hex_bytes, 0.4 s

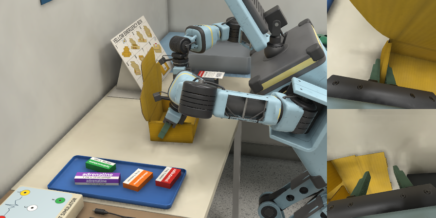R 41 806 1882, -2 99 -10, 18 10 98, 60. L -37 808 1515, -47 88 9, 19 -1 98, 9. Base. Camera 1690, -2 42 91, 100 4 0

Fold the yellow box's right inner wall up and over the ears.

81F7FB80D7F47ED7FF748800800800800800800FFF800800800
